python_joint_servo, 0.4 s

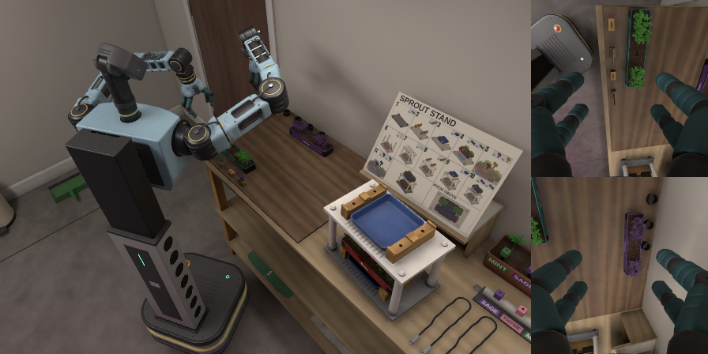R joints 107 44 -90 86 87 -98 69, 565 -256 357, 22 -13 -97, 85 -47 26, 70, tips 18 -43 131, 19 43 131, -19 43 131, -19 -43 131. L joints 99 14 -78 105 95 -97 -119, 378 -42 328, 12 -8 -99, 84 -52 14, 68, tips 19 42 131, 19 -42 131, -19 -42 131, -19 42 131. Torso joints 708. Base. Camera -765 -871 1254, 64 33 -70, 36 -93 -10
right.servo_j([1.871, 0.770, -1.575, 1.492, 1.522, -1.707, 1.203])
right.gripper.move(0.070)
right.move_thumb(0.018, -0.043, 0.131)
right.move_index(0.019, 0.043, 0.131)
right.move_middle(-0.019, 0.043, 0.131)
right.move_ring(-0.019, -0.043, 0.131)
left.servo_j([1.721, 0.240, -1.363, 1.837, 1.653, -1.691, -2.082])
left.gripper.move(0.068)
left.move_thumb(0.019, 0.042, 0.131)
left.move_index(0.019, -0.042, 0.131)
left.move_middle(-0.019, -0.042, 0.131)
left.move_ring(-0.019, 0.042, 0.131)
torso.move(0.708)
base.move(0.000, 0.000, 0.000)

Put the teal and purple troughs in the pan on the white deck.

right.servo_j([1.848, 0.785, -1.583, 1.488, 1.506, -1.678, 1.185])
right.gripper.move(0.071)
right.move_thumb(0.018, -0.044, 0.131)
right.move_ring(-0.019, -0.044, 0.131)
left.servo_j([1.699, 0.231, -1.389, 1.824, 1.621, -1.667, -2.092])
